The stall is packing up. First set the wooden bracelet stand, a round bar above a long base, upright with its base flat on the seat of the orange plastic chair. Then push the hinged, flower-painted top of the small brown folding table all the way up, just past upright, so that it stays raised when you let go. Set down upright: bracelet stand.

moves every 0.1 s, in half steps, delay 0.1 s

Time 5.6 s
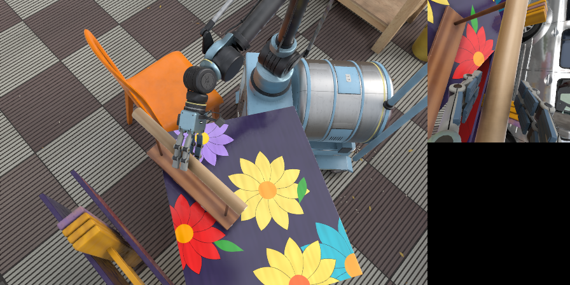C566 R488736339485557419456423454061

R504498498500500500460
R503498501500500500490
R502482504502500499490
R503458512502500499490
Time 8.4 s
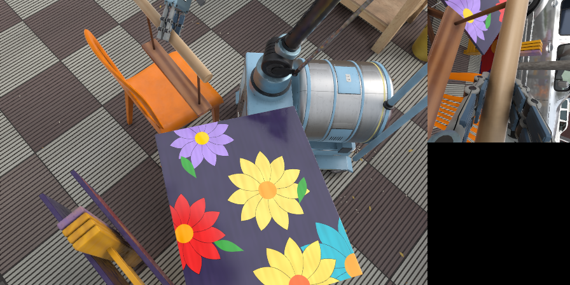C566 R468728456472557423448423462038

R464576577502504499500
R465582574502504499500
R467586569502504499500
R470588566502504499500
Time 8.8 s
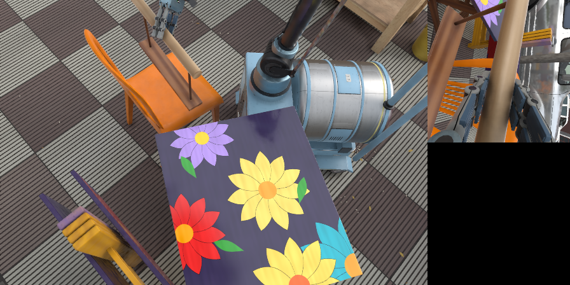C566 R459747473469557424447423464038

R474590560502504499500
R476594554502504499500
R477596547
R479600542502502499500
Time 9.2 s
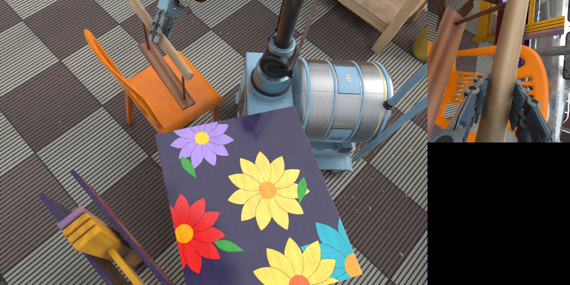C566 R453768485467557425447423465038

R484602538502504499500
R488604532
R491602524
R495598518
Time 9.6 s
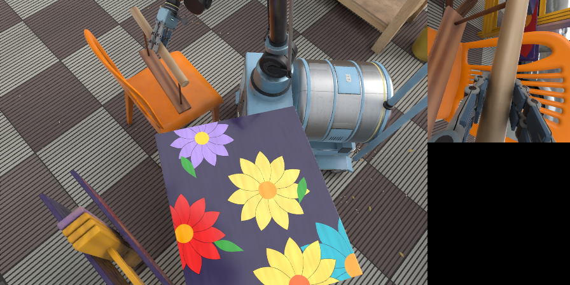C566 R449790491465557425446423467038

R499584512
R501564506
R501538502
R503514501
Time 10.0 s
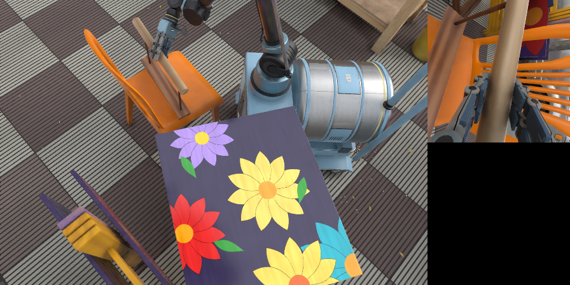C566 R449805493465557426446423466038

hold
hold
R502494499500502500500
hold
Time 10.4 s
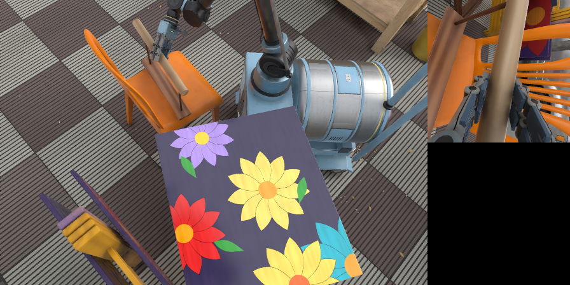C566 R449806493466558426446423466038

hold
R501518502
R501536502
R501536502
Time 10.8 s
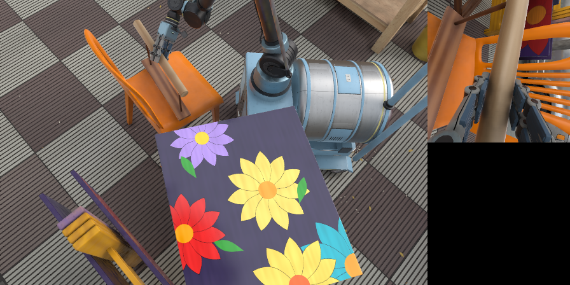C566 R449809493465558426445423466038

R503522501
R503516501
R501512502
hold
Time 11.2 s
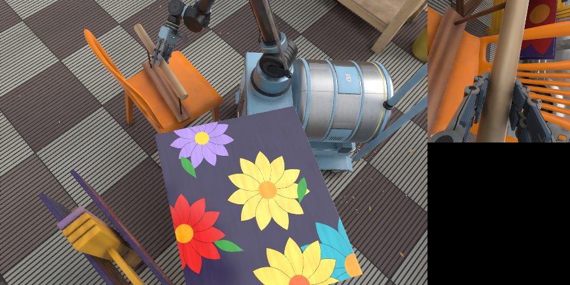C566 R449815493465558426445423466038

R503498501
hold
hold
R501500502
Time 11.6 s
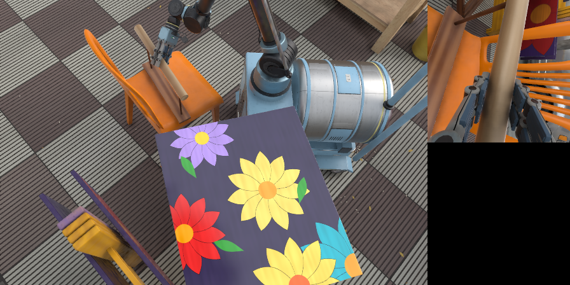C566 R449816493465558426445423466038

R501502502
hold
hold
R500504500500500500540
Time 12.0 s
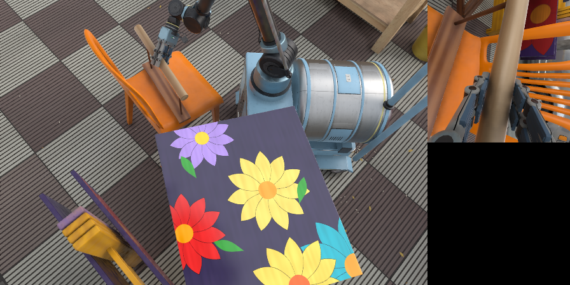C566 R449816493465558426445423466038

R500504500500500500540
R502502499500500500540
R503498501500500500540
R503498501500500500540
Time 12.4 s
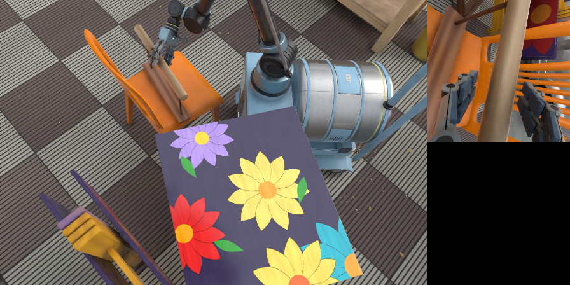C566 R449817493465558426445424466092

R501498502500500500528
hold
hold
R508484508
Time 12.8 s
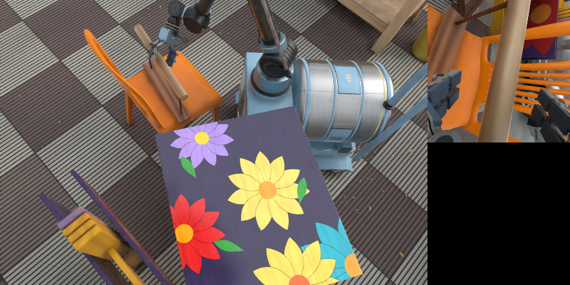C566 R449817493465558426445424466120

R519462522
R535436526
R550416520
R563404503502500499500
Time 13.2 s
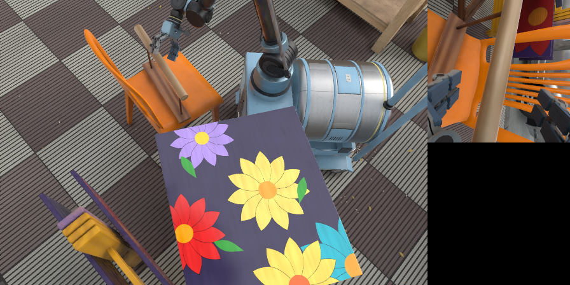C566 R455805497466558426445424466120

R568404486
R569408468501502497500
R567410458
R565414450
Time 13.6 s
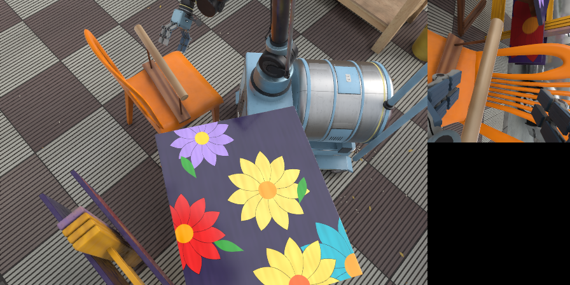C566 R469786492466560427443425465120

R564420446500502500500
R563424440
R563426435499500498500
R560428432499500498500
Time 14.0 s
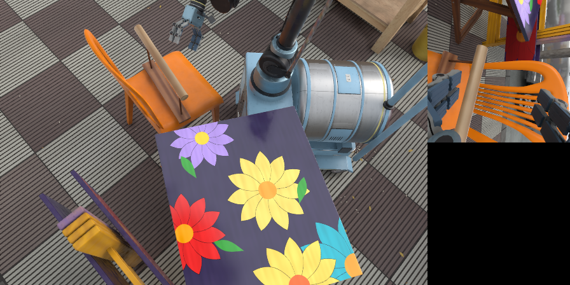C566 R482770480466561428442426465120

R560430428
R561434421498502501500
R558440413498502501500
R553448407498502501500
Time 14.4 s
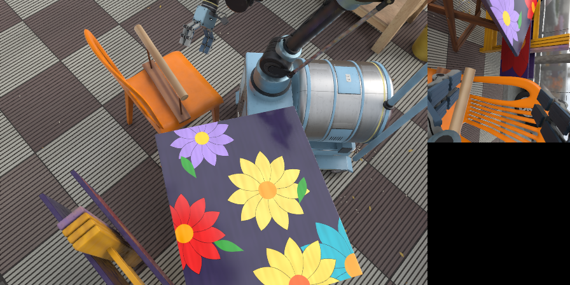C566 R494757463466562429441427465120

R548458400497502499500
R542466396
R537476401
R533484407496502502500
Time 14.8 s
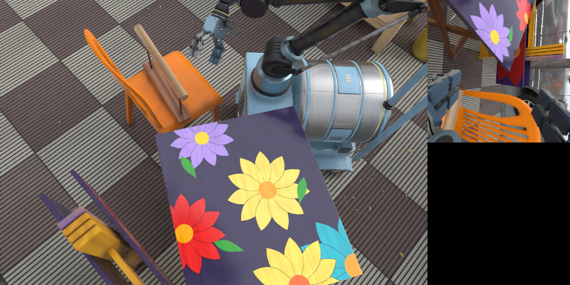C566 R501751445466562429440428465120

R531490412
R531494417
R530498419
R531500421496502502500
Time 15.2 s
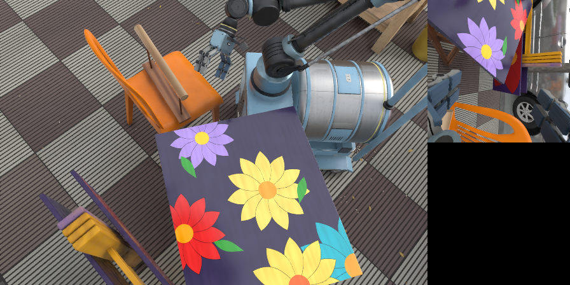C566 R508750425465561429440427467120

R534502422
R536504423
R536504423
R537506425498502501500
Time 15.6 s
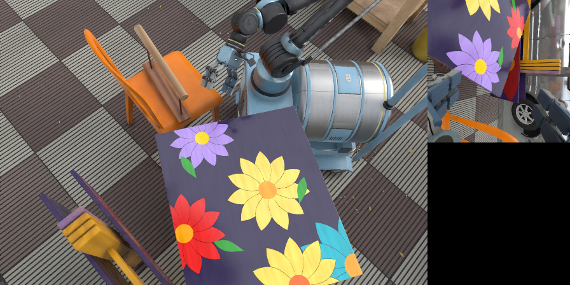C566 R513751412464560429440427468120

R540506426
R544508426
R547508427498500501500
R550510430498502501500
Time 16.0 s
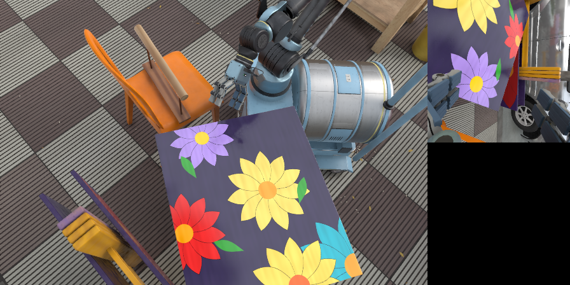C566 R521752397463560429440426469120

R555508430
R559510430
R561510430500502500500
R564510433
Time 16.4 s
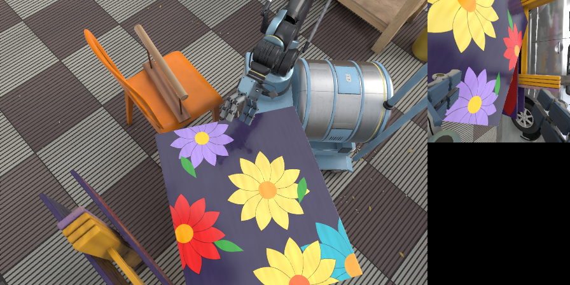C566 R532755381461558429440425471120

R570510435500502500500
R574512435498502501500
R579512435500502500500
R586512436499502498500
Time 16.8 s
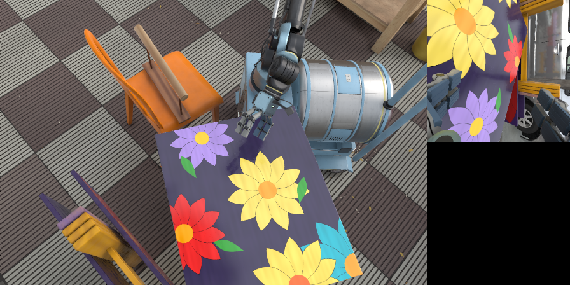C566 R545757369459557429440424473120

R594512439499504498500
R600514443
R605514445502504499500
R608514448502504499500
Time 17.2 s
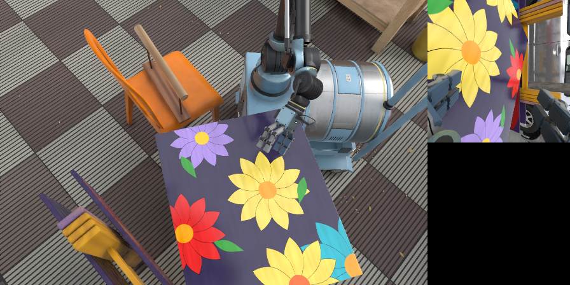C566 R564759357457557430440424476120

R611516454501504497500
R609518461501504497500
R612520466501504497500
R613522470504506498500
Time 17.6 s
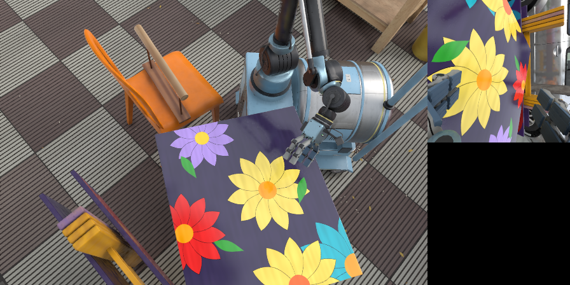C566 R589763347454556431438424479120

R614528476504506498500
R611536480502506499500
R607546486501506497500
R590560487503506497500
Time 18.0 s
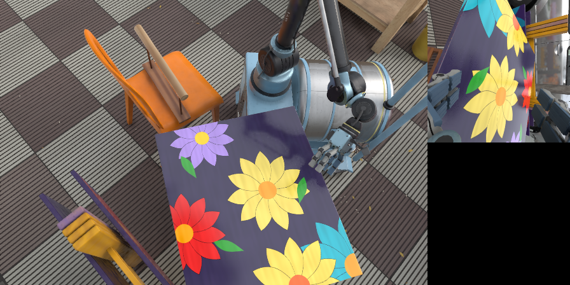C566 R613770343451556433437424483120

R563578490504504498500
R531580491504504498500
R504566494
R492542497
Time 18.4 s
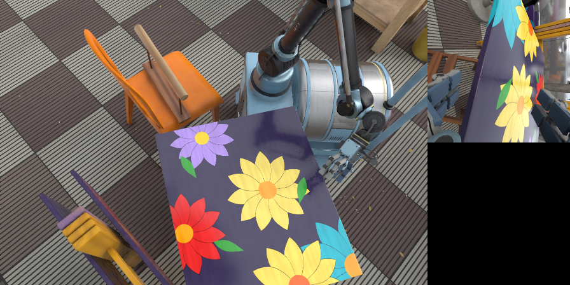C566 R621785341449557435436425485120

R495520498
hold
hold
hold
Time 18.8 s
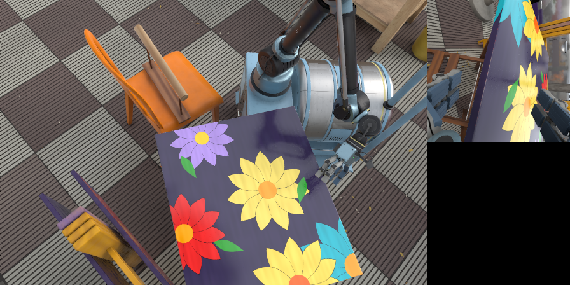C566 R620788340449557436436425484120

R478514494
R453528488
R441528484
R448514486
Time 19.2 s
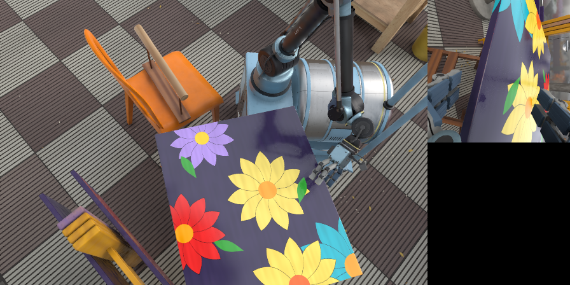C566 R612792338449558436436425484120

R466488491
R486466497
R498450501
R496438500
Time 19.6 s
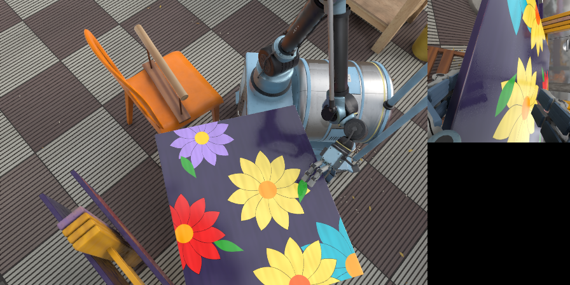C566 R607789337449558436436425483120

R493422499498500501500
R490406498
R485392496499500503500
R480384494
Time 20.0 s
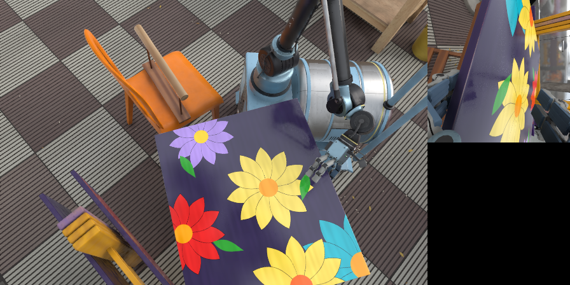C566 R606773337449558436436425483120

R473380492497502503500
R467380490
R462382488497502503500
R459384487498502505500
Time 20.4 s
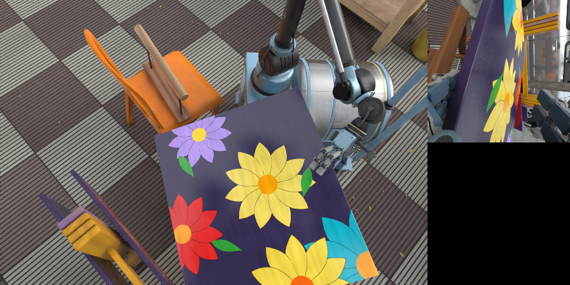C566 R600749336448557436437424483120

R454386485498504505500
R450388485498504505500
R444390483498504505500
R442394482498504505500
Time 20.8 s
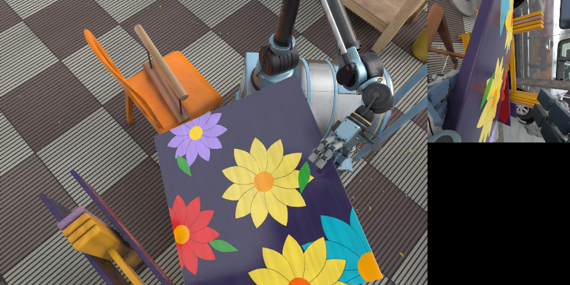C566 R590723333446557437439423483120

R437396480498504505500
R432398479498504505500
R428402479498504505500
R425404478498506505500
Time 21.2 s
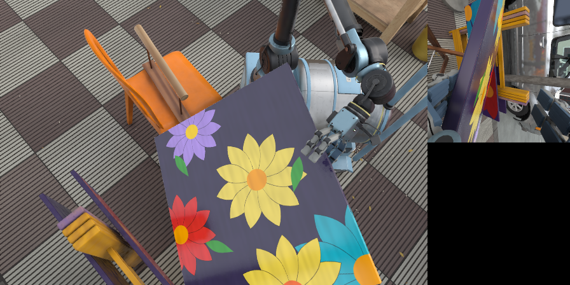C566 R578706330444556438440422483120

R421408478
R417412475499504507500
R413416475499504507500
R410420474501504508500
